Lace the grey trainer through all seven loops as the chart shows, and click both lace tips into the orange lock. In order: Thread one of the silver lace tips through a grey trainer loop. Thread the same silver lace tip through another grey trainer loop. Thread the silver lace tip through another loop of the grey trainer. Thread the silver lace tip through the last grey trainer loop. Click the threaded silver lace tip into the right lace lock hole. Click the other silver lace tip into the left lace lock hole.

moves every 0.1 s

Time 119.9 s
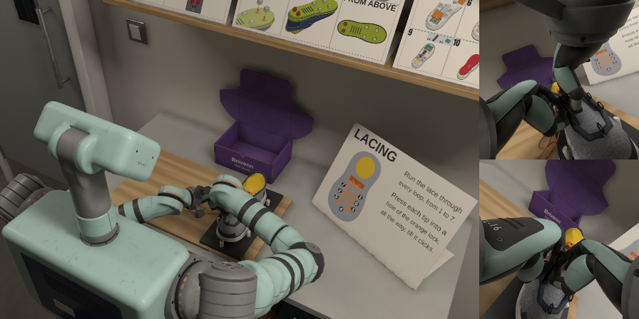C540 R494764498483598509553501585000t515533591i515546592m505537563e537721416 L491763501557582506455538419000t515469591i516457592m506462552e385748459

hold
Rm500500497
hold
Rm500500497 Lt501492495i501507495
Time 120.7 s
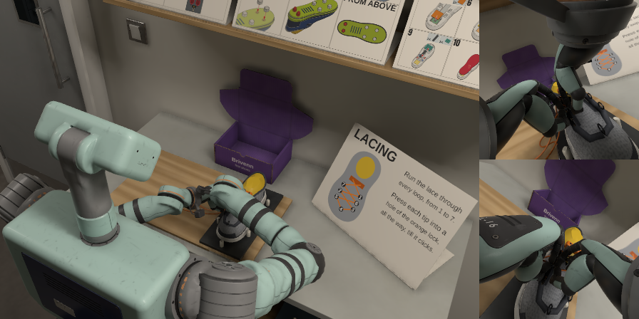C540 R495764498483598509553501585000t515533590i518545592m505537555e537721415 L491763501557582506455538419000t515470591i516457591m506462552e385748459

Rm500500498 Lt500503500i499496501
Lt500506500i498490501m500500502
L501499499i498490501m500501506
Rm500501499 Lt501505500i499490501m500503505
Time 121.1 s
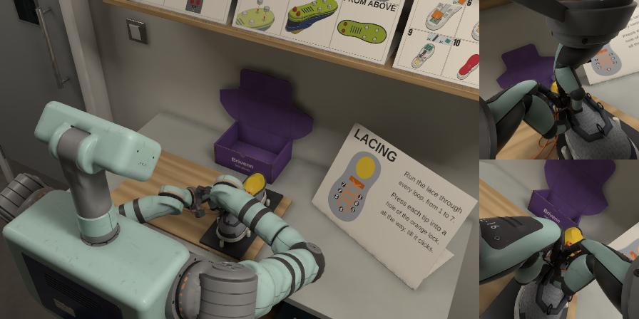C540 R495764498483598509553501585000t515533590i518545592m505537554e537721415 L492763501558582506455537419005t514474591i515450592m506462555e385748459

Li500497500m500501506
R498498498 L499498499t500498500m500500505
R501497497 L498496499t500496500i500500501
R504497495500500499500 L498494499
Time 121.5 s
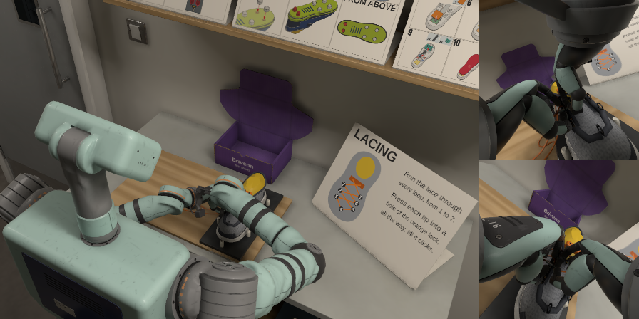C540 R495764498483598509553501585000t515533590i518544592m505538553e538721415 L491763501557582506455537419006t515474591i515447592m506463561e385748459

R507496494498500497500e506494500 L498492500i500501500
R510494492497499495500t500505498 L498490500i500502500
R512492492496499493500t500503499i499496498 L500489499
R513490492495500493500t500502499i499497498m500500501 L504489497
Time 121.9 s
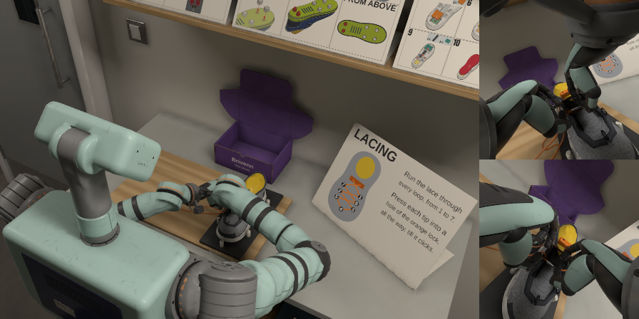C540 R499762495489599506552501585000t515533590i518544592m505538553e540718415 L491760501557582506455537419004t515472591i515448592m506463562e385748460

R517488493494500497500m500500502 L510489496499500499500
R523487494494500502500 L518488494497499499500
R528486494495500505500 L527487492494498499500
R531486494495499507500i500497498 L533486491493498498500e535496502
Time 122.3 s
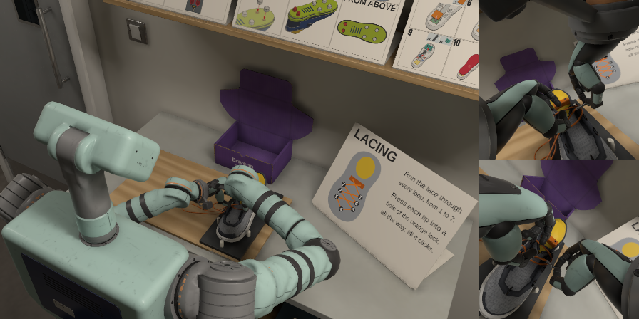C540 R507757492491600497552507585000t514533590i516544592m505538555e546714412 L497755499558581503457535417003t515472591i515449592m506463562e394748460

R530486495495499508500t501503498 L536486489492499498500e534491507
R525487496496500507500t501504498 L534488489492499498500e531487512
R517490497498500505500i501496498 L527490491494498498500e524486514
R510493498499500504500m500500499 L518491494496499499500e516488512
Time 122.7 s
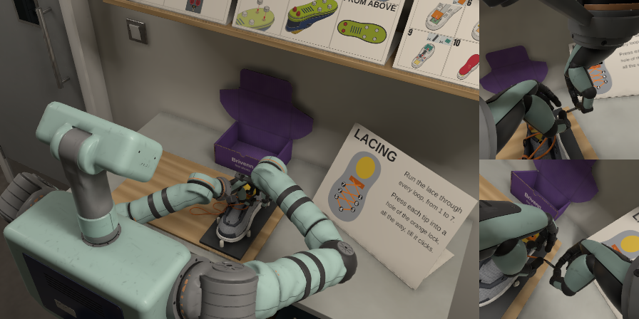C540 R520752491480598491550518585000t514533590i516544592m505538555e552710408 L513751495561579495459526412003t515472591i515449592m506463562e407743465

L507494497e508493506
L501497499499500499500e502498502
Rm500500499
R499498499 L498498499500500500500
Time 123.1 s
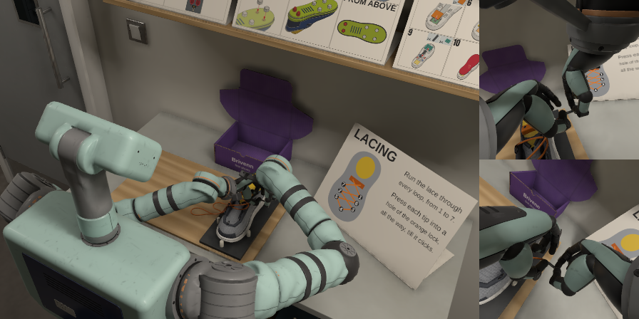C540 R521751490477597490549520585000t515533590i516544592m505538554e553709407 L516749494562578493460523411003t515472591i515449592m506463562e409742466

Rt500505498
L499499500
hold
Ri500495497
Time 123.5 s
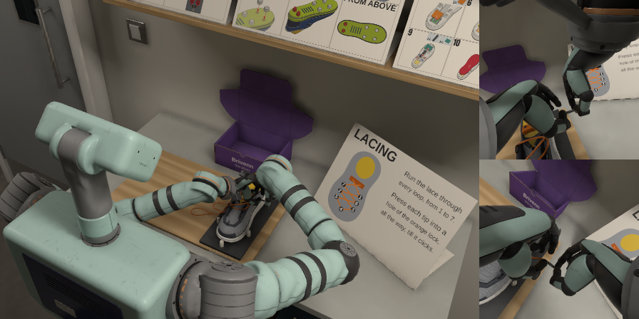C540 R522751490477597490549520585000t514533590i516544592m505538553e553709407 L516749494561579493460523411003t515472591i515449592m506463562e409742466

Rt501505497
Ri501495497
R498499500t501505497
L498498500
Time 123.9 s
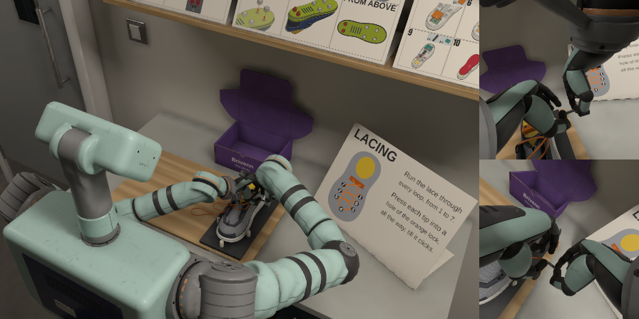C540 R521751490477597490550520585000t514533590i516544592m505538553e553709407 L516749494561579493460523411003t515472591i515449592m506463562e409742466

hold
hold
Rt501506497 L501500498502500503500e504496503
Ri501494496 L503502496504500506500e507492507
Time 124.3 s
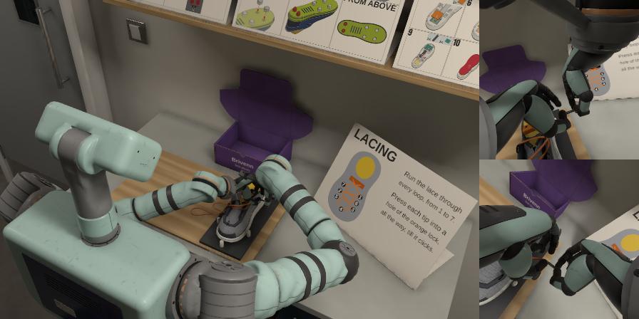C540 R521751491478597490550520585000t514533590i516544592m505538553e552709407 L516749494560580494460524412003t515472591i515449592m506463562e409741467

R499499499 L504503496504500508500e509489510
L504503496504500509500e510487512
L503502496504500508500e509489510
L501501497503500506500e507492507
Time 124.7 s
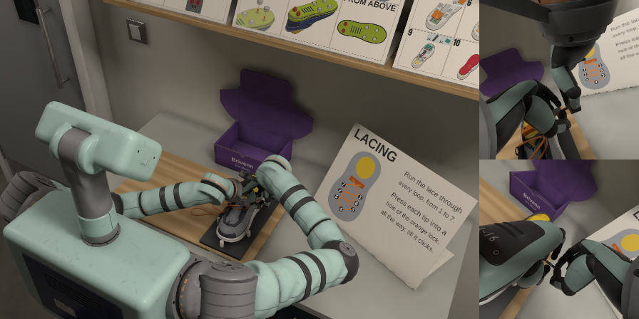C540 R521752490477597490549520585000t514533590i516544592m505538553e552709407 L518751493550587500457524413003t515472591i515449592m506463562e413736471

hold
L499498499
hold
Lt500497500i501506500
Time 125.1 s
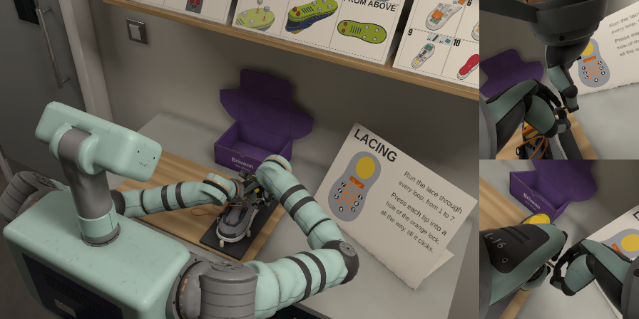C540 R521751490478597490549520585000t514533590i516544592m505538553e552709407 L518752493547588500456524413003t515472591i515449592m506463562e414735472

hold
Lt500497500i501506500
Lt500497500i501505499
Lt500497500i500502500
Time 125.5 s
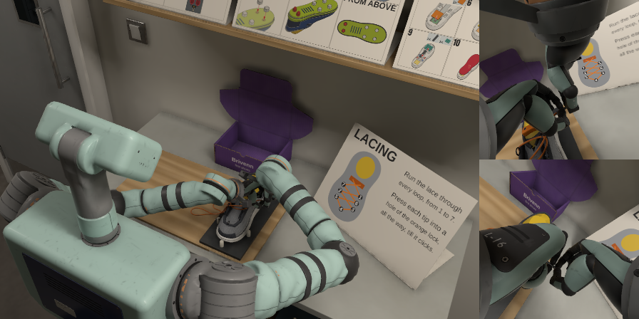C540 R521752490477597490549520585000t514533590i516544592m505538553e552709407 L518752493547588500456524413000t515469591i516456592m506463562e414735472

Lt500496500i500500499
Rt500503498i501497498 Lt500499499i500503499
Rt500499500i500499500 Lt500498498i501505497m500500499
Ri500501500 Lt500497498i501506497m500500498
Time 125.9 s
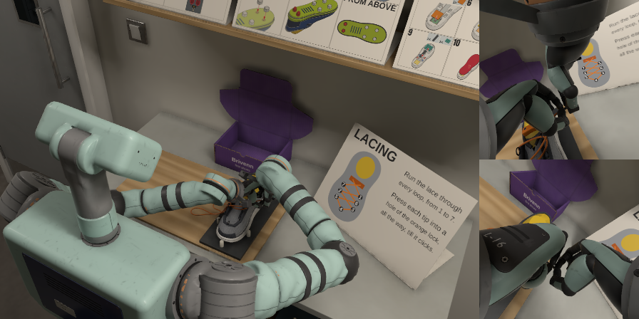C540 R521752490477597490549520585000t514532590i516544592m505538553e552709407 L518752493547588500456524413000t515468591i516456592m506463562e414735472

Rt500498500i499502500 Lt500495497i501506497m500500497
Rt500498500i499503500
Rt500497500i499504500 Lm500500497
Rt500497500i499505500m500499504 Li501506496
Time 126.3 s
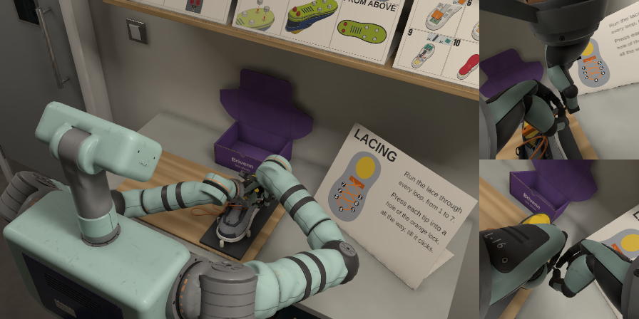C540 R521751490477597490549520585000t514530590i515548592m505538553e552709407 L518752493547588500456524413000t515468591i516456592m506463558e414735472

Rm500499506 Lm500500497
Rm500499506
Rm500500505
Rt501500500 Lm500500498
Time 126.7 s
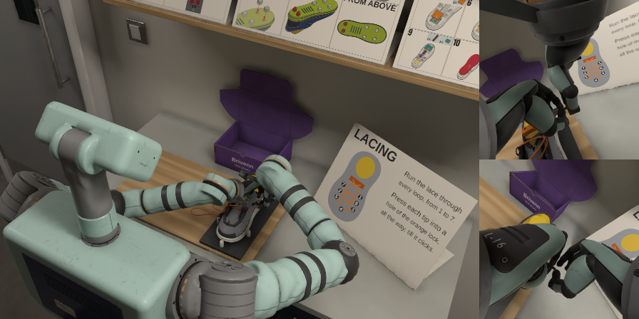C540 R521751490477597490549520585003t514528590i515551592m505536560e552709407 L518752493547588500456524413000t515468591i516457592m506463556e414735472

hold
Rm500500502
Lm500499498
hold
R501497498 L499497499500500498500
R504495496 L497494499498502495500
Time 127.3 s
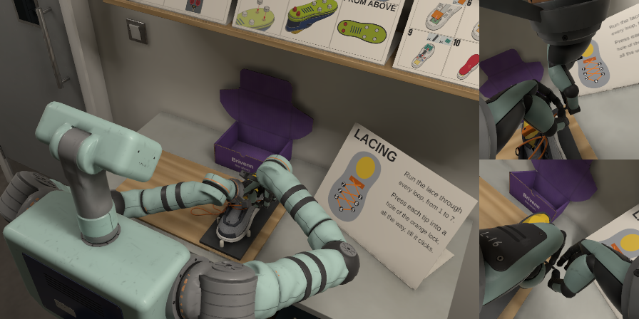C540 R522751490477597490549520585003t515528590i515551592m505536562e553709407 L518751493549587500456524413000t515468591i516457592m506462553e414736472

R508494494 L496492500495503492500
R511494493 L495491500494504491500
R514494494500500501500 L495490499493504490500
R518495495501500504500 L495489499493504488500e484499507
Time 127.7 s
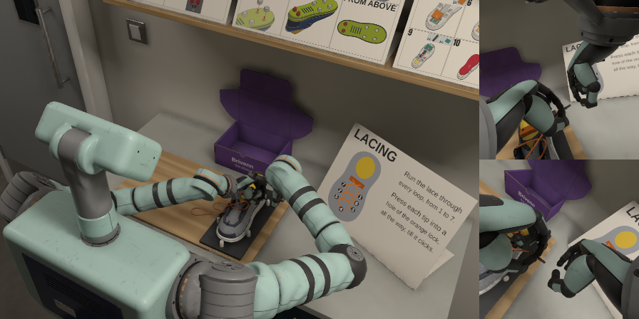C540 R527749488477597490549520585003t515528590i515551592m505536563e556708404 L517748492559580490455523414000t515468591i516457592m506462553e408736473

R520497496503500506500 L495489500493505487500e483498507
R521498497505500508500 L495489499492505488500t501493497i501507496
R518499498505500508500 L494488499492505488500t501492496i501508495
R514499498504500507500 L494489499493505488500t501495497i501506496
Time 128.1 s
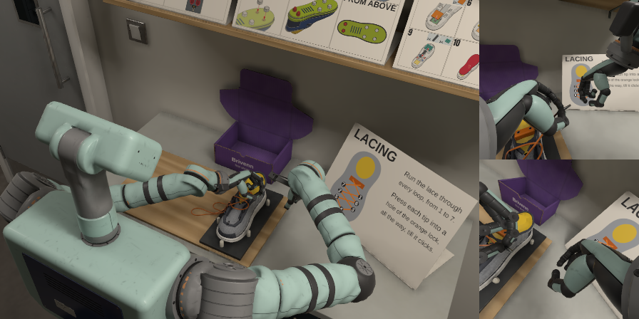C540 R535749487466594496547521586003t515528590i515551592m505536563e559709397 L516743492572566477453522414000t515468591i516457592m506462553e401736475

R510499499503500505500 L493489500493505488500t501493496
R505499499502500503500 L493489500493505489500t501495497
R502499499 L492488500493505489500
L491488500492505488500
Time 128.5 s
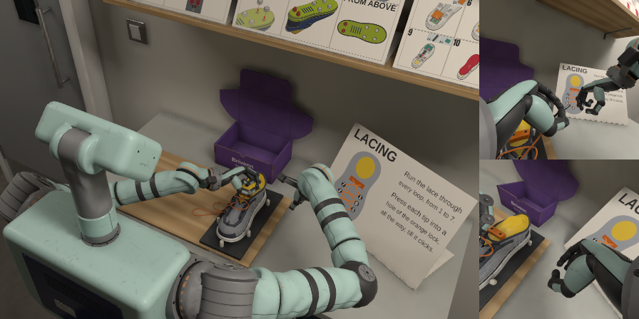C540 R539749487461592498546521587003t515528590i515551592m505536563e559710394 L513737492580547464450521416000t515468591i516457592m506462553e395735477

L489489500493505488500t501494497
L487490500493505488500t501492496i501507496
L486489500492505488500t501491495i501508495
L486489501492505489500t502490495i502509494
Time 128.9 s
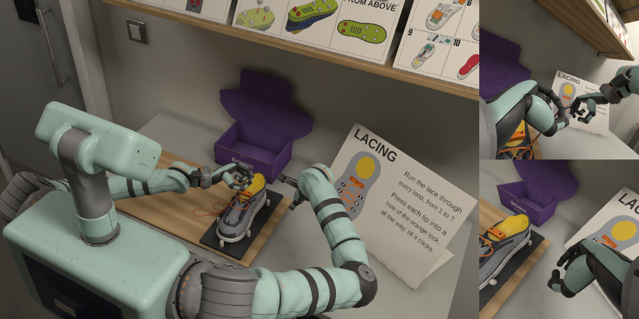C540 R539749487461592499546521587003t515528590i515551592m505536563e559710394 L507732492584527453448520417000t515468591i517457592m506462553e387732480

L485488501493505489500t501489494i501510493
L484486501493504488500t501490495i501509494
L484483500493504489500t502489494i502510493
L485479499494504491500t502488493i502511492
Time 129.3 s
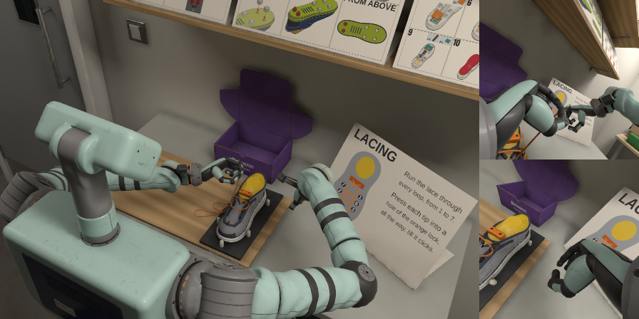C540 R539749487461592498546521587003t515528590i515551592m505536563e559710394 L501725492584508446446521418000t515468591i516457592m506462553e381726485

R499498499 L489474497496503493500
L493467495497502494500
L498460493497502496500t502489494i502510493
L502456491497502497500t502488493i502511492
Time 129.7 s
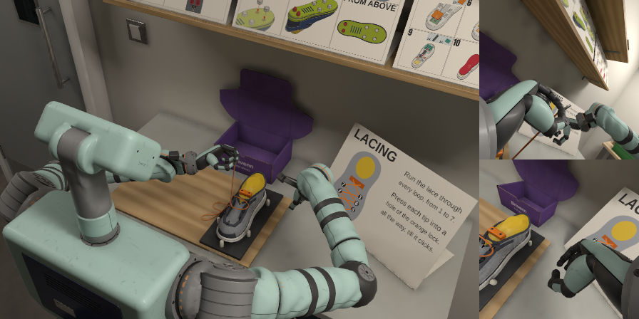C540 R539749487461592498546521587003t515528590i515551592m505536563e559710394 L499710490583499444445520419000t515468591i516457592m506462553e378722486

L505453490498501497500
L506452489499501497500
L507452489499501497500
L508452490498500497500e524501501
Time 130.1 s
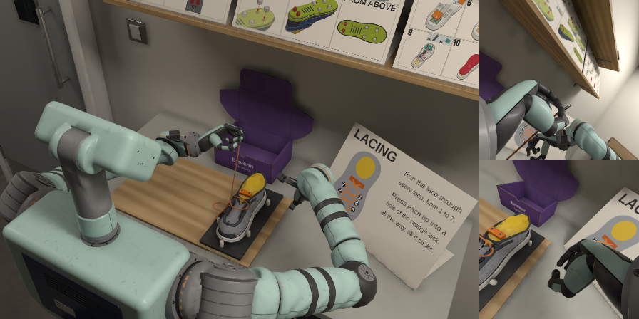C540 R539749487461592498546521587003t515528590i515551592m505536563e559710394 L501692486582495442444521420000t515468591i516457592m506462553e385725486

L508453489498500498500e526497503
L508453489499500498500e528494504
L509453489499500498500e530491505
L509453490499500498500e530486506
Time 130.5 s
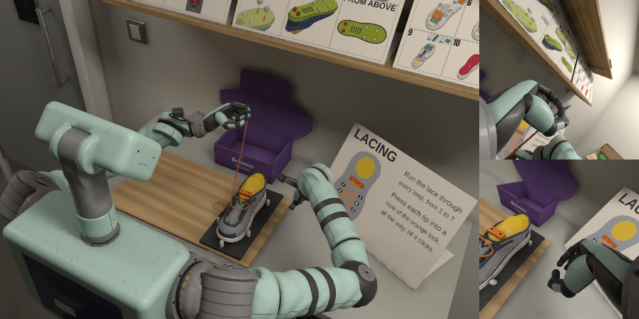C540 R539749487461592498546521587003t515528590i515551592m505536563e559710394 L506669481581491442445521419000t515468591i516457592m506462553e397722488

L508454490
L507457490500500499500
L507462491t502490494i502510493
L506467492t502491495i502509494
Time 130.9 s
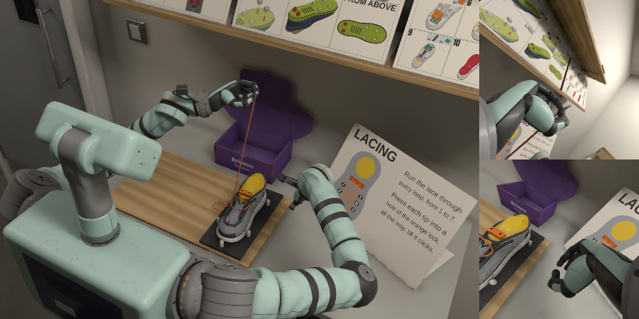C540 R539749487461592498546521587003t515528590i515551592m505536563e559710394 L510653478581491442445521419000t515468591i516457592m506462553e409713491

L503473493t501495497i501506496
L500479496
L491484499
L478490503500499501500
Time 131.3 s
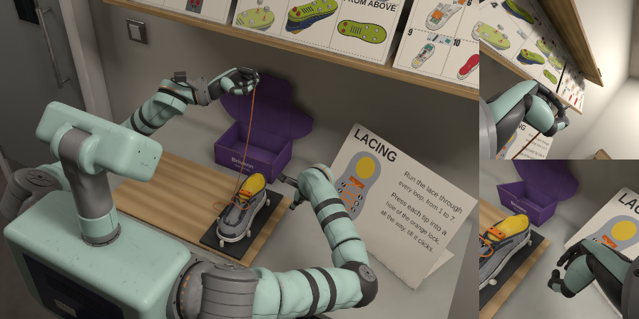C540 R539749487461592499546521587003t515528590i515551592m505536563e559710394 L509643477581491442445521419000t515468591i516457592m506462553e412706493

L466497507501498502500
L456502510503498504500
L452505512503498505500t501493496
L451508512503498505500t501492495i502507495
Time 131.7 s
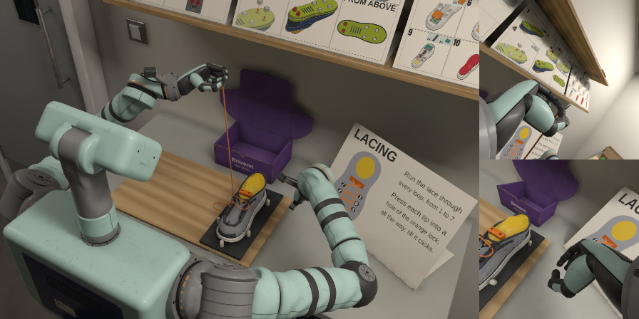C540 R539749487461592498546521587003t515528590i515551592m505536563e560710394 L493644481583497445447520418000t515469591i516457592m506462553e394705496

L463507508503498504500t501491495i502508495
L483502503t501489494i502509494
Lt501488493i502510493
Lt501492495i502507495
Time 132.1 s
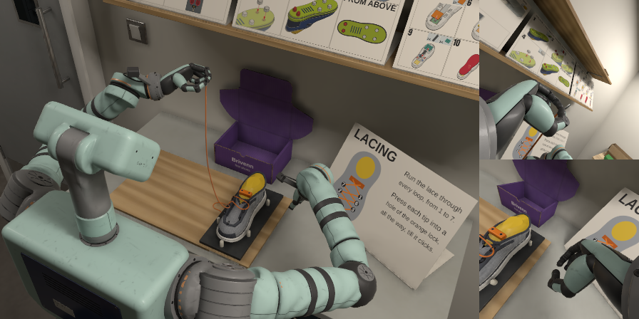C540 R538749487461592498546521587003t515528590i515551592m505536563e559710394 L483646484584501446447520417000t515468591i516457592m506462553e383703496

Lt501494497i501505497
hold
hold
L497499498
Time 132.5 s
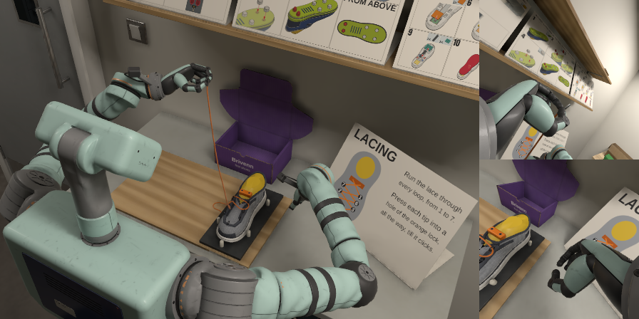C540 R539749487461592498546521587003t515528590i515551592m505536563e559710394 L483647484584501446447520417000t515468591i516457592m506462553e383703496

hold
hold
hold
hold
